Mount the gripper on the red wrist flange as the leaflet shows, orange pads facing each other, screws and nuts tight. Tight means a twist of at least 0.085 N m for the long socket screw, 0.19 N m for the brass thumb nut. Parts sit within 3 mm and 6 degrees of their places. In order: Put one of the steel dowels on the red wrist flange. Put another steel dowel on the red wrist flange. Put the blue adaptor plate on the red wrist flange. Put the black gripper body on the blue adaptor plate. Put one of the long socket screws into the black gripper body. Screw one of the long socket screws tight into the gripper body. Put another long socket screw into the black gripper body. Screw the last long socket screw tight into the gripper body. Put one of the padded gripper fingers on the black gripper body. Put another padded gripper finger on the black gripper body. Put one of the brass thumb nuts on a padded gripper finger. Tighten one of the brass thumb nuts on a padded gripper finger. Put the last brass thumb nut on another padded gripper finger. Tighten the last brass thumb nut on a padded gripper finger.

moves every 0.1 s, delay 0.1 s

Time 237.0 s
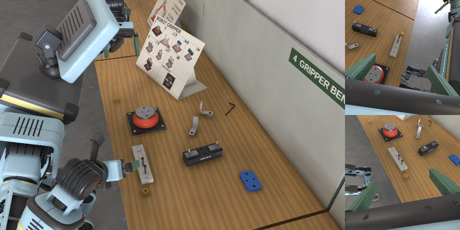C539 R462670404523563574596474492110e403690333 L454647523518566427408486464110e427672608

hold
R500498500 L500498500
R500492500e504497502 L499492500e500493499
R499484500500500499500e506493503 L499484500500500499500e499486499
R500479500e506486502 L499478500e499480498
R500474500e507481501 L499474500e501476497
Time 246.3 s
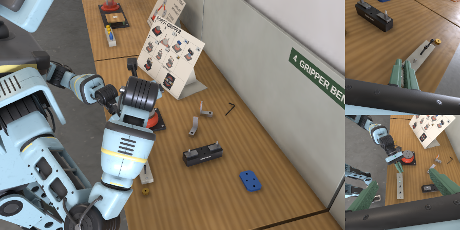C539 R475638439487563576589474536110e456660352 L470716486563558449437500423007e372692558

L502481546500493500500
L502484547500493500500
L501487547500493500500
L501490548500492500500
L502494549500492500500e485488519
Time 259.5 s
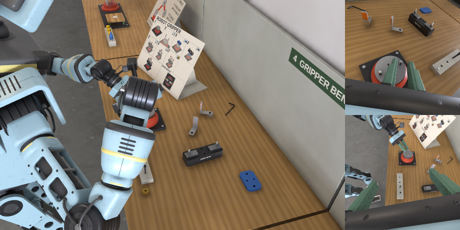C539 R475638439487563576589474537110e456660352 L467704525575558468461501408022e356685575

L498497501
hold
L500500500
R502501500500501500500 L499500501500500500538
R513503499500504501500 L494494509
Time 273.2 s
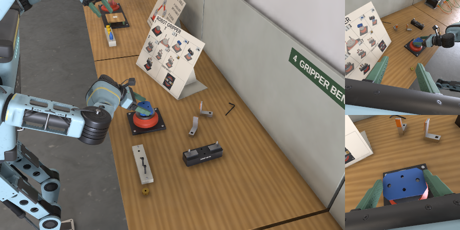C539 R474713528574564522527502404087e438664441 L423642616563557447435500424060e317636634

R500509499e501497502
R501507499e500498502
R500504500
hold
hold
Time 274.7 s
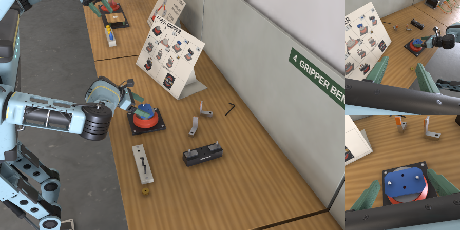C539 R472713527574564522528501404102e440659441 L423642616563557447435500424060e317636634

R485475495
R489482496
R494490498
hold
hold
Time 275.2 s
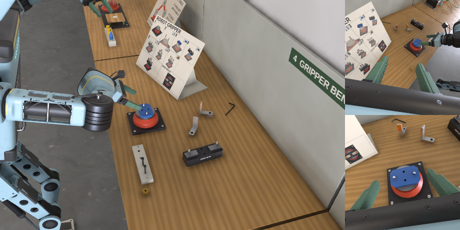C539 R465702525574564522528502404102e443651441 L423642616563557447435500424060e317636634

R500491493500500500473
R502483484500499500500
R510486472500498499500
R518495461e502490457
R525503457500499499500e499492453
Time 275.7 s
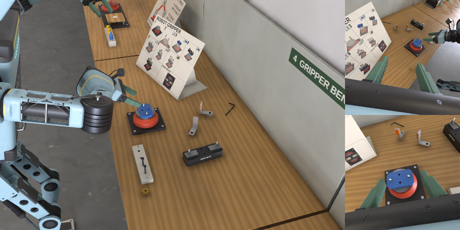C539 R466697518574564523529501404075e444648433 L423642616563557447435500424060e317636634

R528508459500498498500e496496454
R530513461e493499457
R533513463501498499500e492499461
R535513465501498499500e491499466
R535515466500499499500e491501472
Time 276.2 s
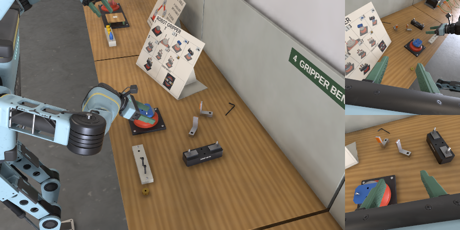C539 R482701496575561526532501405075e442645409 L423642616563557447435501424060e317636634

R538512468501499498500e491499477
R539514470501498498500e493500482
R541512472500498498500
R542510474500498499500
R542506478
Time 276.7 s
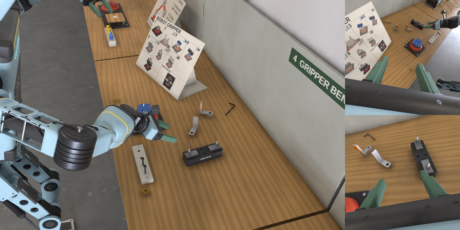C539 R503709478576559528535501406075e438646397 L423643616563557447435500424060e317636634

R539506482500499499500
R531504487500499498500e503499506
R523502491
R512499496
R503500499
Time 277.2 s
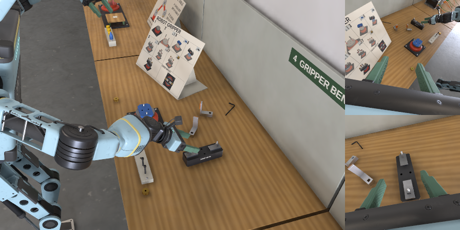C539 R522712469576557530537500407075e438646399 L423642616563557447435500424060e317636634

hold
hold
R506510502
R512519504501499500500
R515524506
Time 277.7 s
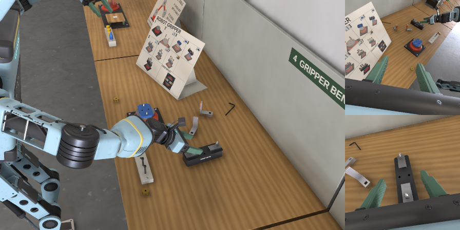C539 R525715470576557530537500407075e439647400 L423642616563557447435501424060e317636634

R516523506
R513520505
R510515503
R509512503e501507517
R508511503e501505516
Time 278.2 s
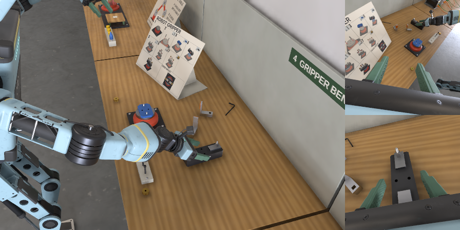C539 R532725472576557531537501407075e440655411 L423642616563557447435500424060e317636634

R505506502
hold
hold
hold
R500501500500501500460
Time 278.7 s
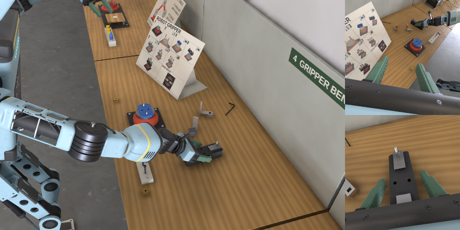C539 R534727473576557531537501407075e440657415 L423642616563557447435500424060e317636634

R500501500500501500460
R500500500500500500460
R500499500500500500460
R500499500500500500490
R500499500500500500490
R500499500500500500490
hold
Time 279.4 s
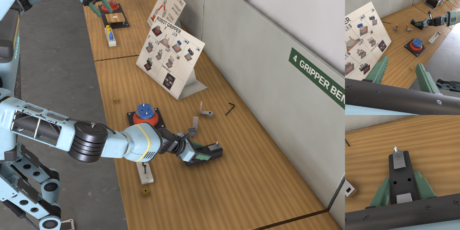C539 R534728473576557531537501407050e440657415 L423642616563557447435500424060e317636634

hold
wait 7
Re497507496
Re494513494
Re494514495
R499499500e494512496
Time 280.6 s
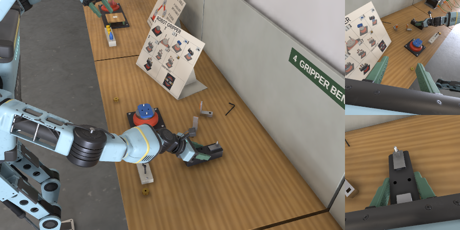C539 R534728473576557530537501407050e439660414 L423642616563557447435500424060e317636634

Re493513497
Re493514498
Re493514499
Re493514499
R499499501e493514500
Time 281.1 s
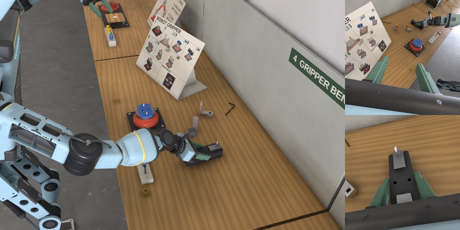C539 R534728473576557530536501407050e435668413 L423642616563557447435500424060e317636634

Re492515501
Re492514503
Re492514504
Re492514505
Re492514505
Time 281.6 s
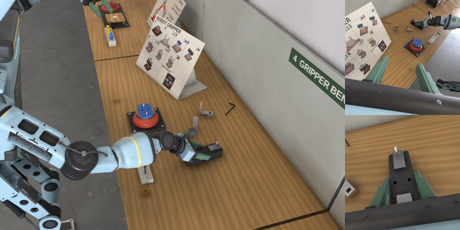C539 R534728473577557530536500407050e431676414 L423642616563557447435500424060e317636634

R499499501500499501500e492514506
Re494510505
hold
hold
hold
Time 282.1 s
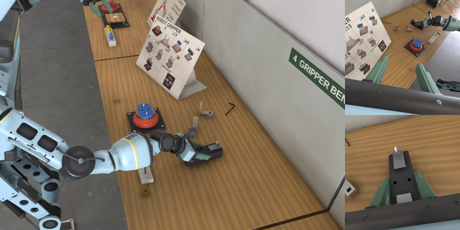C539 R534728473576557530537500407050e428682417 L423642616563557447435500424060e317636634

R499491501500498500500
R498482502500495500500
R495472505501489500500
R490467509501485500500
R485468513500483499500
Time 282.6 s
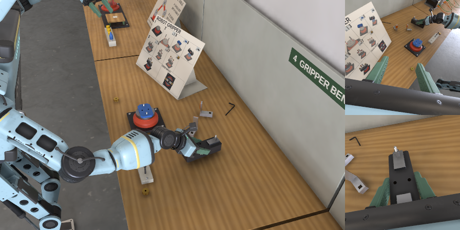C539 R532720474572558539548501412050e429678412 L423642616563557447435500424060e317636634

R480472518500482499500
R476477521500482499500
R475480522501482499500
R474483523501482500500
R473485523500482500500
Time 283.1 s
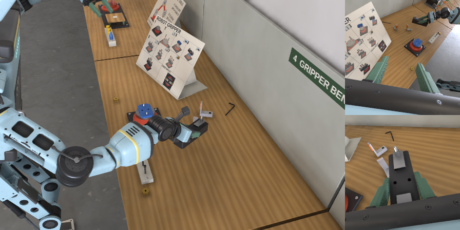C539 R520708485555557561574500433050e431671403 L423642616563557447435500424060e317636634

R471488524500482499500
R471489524501481499500
R471490524501482500500
R471491524501482500500
R470493524501482499500
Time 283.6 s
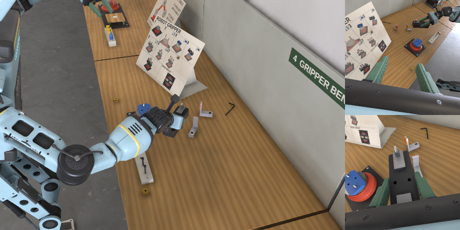C539 R505703498531558576592500462050e432669404 L423642616563557447435500424060e317636634

R470495523501482499500
R469497523500482500500
R470498522500482500500
R470498522501482500500
R470499522501483500500
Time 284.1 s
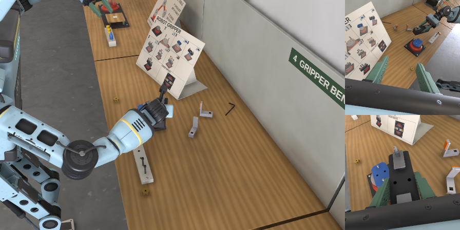C539 R487702512501557582600500499050e433671412 L423642616563557447435500424060e317636634

R471500521500483500500
R474501518500484500500
R480502514501488500500
R486502510501492500500
R492500505500496500500
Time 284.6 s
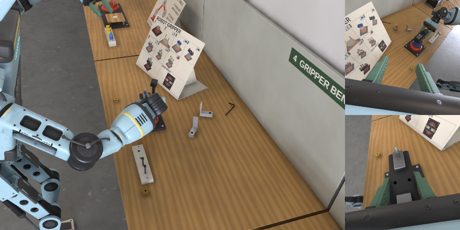C539 R475704521481557580597500523050e434672419 L423642616563557447435500424060e317636634

R498498501500499500500
R500497499
hold
R500498501
R498501508
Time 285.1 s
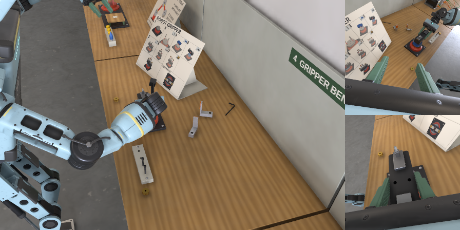C539 R474704522479557579597500526050e435672421 L423642616563557447435500424060e317636634

R495503514501499500500
R494503516
R496503514
R497503508
R499503502
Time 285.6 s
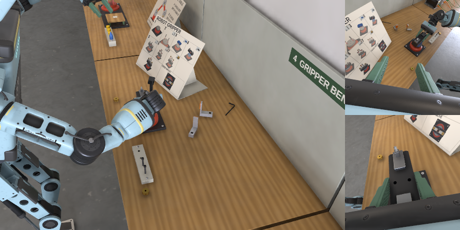C539 R472707529478557579596500526050e434673426 L423642616563557447435500424060e317636634

R500503499
R500503499
R500503499
R500502500
R499502500
